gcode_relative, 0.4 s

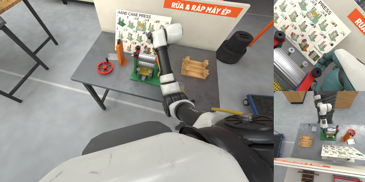R 575 -306 216, 0 0 -100, 95 -30 0, 36, tips 14 23 124, 24 73 126, 6 73 126, -10 40 66, -22 39 60. Base. Camera 57 -20 733, 47 -12 -88, -25 -97 0

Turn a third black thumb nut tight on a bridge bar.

G91 G1 X-19.4 Y-10.6 Z0.0 A0.0 B0.0 C0.0 S20.4
M100 (index) -1.2 -3.0 -0.4
M100 (middle) 0.0 1.1 1.1
